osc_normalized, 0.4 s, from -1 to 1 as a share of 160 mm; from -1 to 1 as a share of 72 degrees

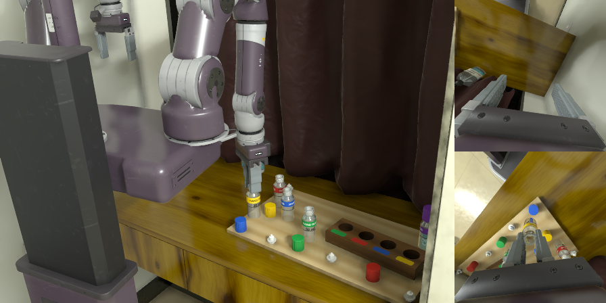R 281 -201 146, -1 -1 -100, 67 74 -1, 23. L 435 308 411, 0 0 -100, 0 100 0, 94. Base. Camera -734 -704 770, 79 44 -42, 46 -88 -6

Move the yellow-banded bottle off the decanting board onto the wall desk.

[-0.091, 0.613, -0.039, -0.001, -0.004, 0.046, 0.60, 0.002, 0.004, -0.002, 0.000, 0.000, 0.000, -1.00, 0.000, 0.000, 0.000]
